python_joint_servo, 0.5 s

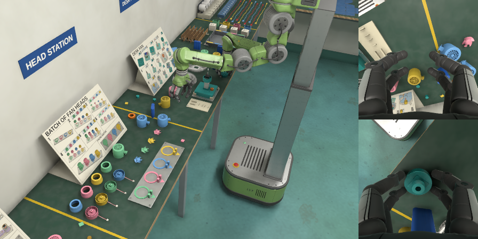R joints -9 -5 -3 108 137 124 100, 381 -151 17, 0 0 -100, 70 71 0, 49, tips 18 -32 147, 18 33 147, -18 33 147, -18 -33 147. L joints 26 -9 69 42 135 127 -5, 481 397 149, 0 0 -100, 39 92 1, 39, tips 19 28 146, 18 -28 146, -18 -28 146, -18 28 146. Torso joints 785. Base. Camera -54 1752 1197, 28 -71 -64, -92 -39 3
right.servo_j([-0.151, -0.094, -0.054, 1.889, 2.392, 2.158, 1.747])
right.gripper.move(0.049)
right.move_thumb(0.018, -0.032, 0.147)
right.move_index(0.018, 0.033, 0.147)
right.move_middle(-0.018, 0.033, 0.147)
right.move_ring(-0.018, -0.033, 0.147)
left.servo_j([0.461, -0.149, 1.199, 0.730, 2.355, 2.215, -0.081])
left.gripper.move(0.039)
left.move_thumb(0.019, 0.028, 0.146)
left.move_index(0.018, -0.028, 0.146)
left.move_middle(-0.018, -0.028, 0.146)
left.move_ring(-0.018, 0.028, 0.146)
torso.move(0.785)
base.move(0.000, 0.000, 0.000)

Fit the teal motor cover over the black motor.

right.gripper.move(0.024)
right.move_thumb(0.018, -0.027, 0.146)
right.move_index(0.018, 0.027, 0.147)
right.move_middle(-0.018, 0.029, 0.146)
right.move_ring(-0.018, -0.022, 0.147)
left.gripper.move(0.040)
left.move_thumb(0.019, 0.027, 0.146)
left.move_index(0.018, -0.027, 0.146)
